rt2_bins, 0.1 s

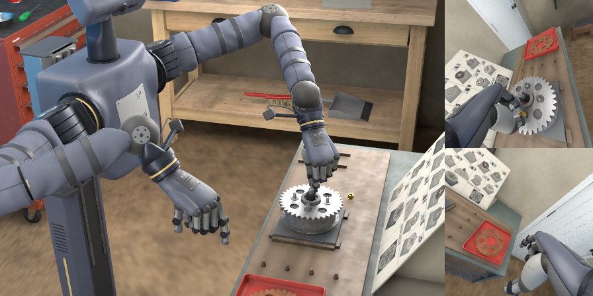R 460 -324 1102, 0 0 -100, 100 0 0, 56, tips 15 -1 125, 15 95 126, 6 44 74, -10 40 65, -22 39 59. L 543 118 971, 0 1 -100, -64 77 0, 1, tips 15 -35 125, 16 -57 126, 7 -44 65, -10 -41 58, -21 -40 53. Base. Camera 939 -1207 1826, -38 79 -48, 91 42 -4

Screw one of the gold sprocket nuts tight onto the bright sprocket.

0 128 128 128 128 128 128 106 128 128 128 128 128 128 128 128 128 128 128 128 128 128 128 128 128 128 128 128 104 255 128 128 128 128 128 128 128 128 128 128 127 127 128 128 128 128 128 128
